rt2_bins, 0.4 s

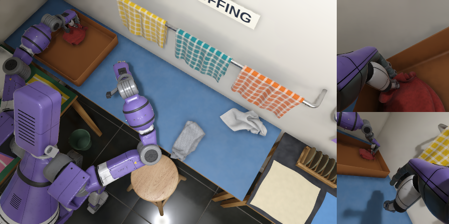R 588 -35 1007, 17 22 -96, 59 76 28, 40, tips 15 19 124, 21 74 125, 4 75 125, -12 75 122. L 767 464 829, 20 5 -98, -95 -23 -21, 2, tips 16 -36 126, 22 -53 126, 5 -53 126, -13 -49 122. Base. Camera 209 -551 2126, 30 19 -93, 57 -82 1

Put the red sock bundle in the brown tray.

0 128 128 128 128 128 128 148 128 128 128 128 128 128 128 128 128 128 128 128 131 129 128 129 127 128 184 126 156 135 128 106 131 127 114 130 128 120 128 128 128 128
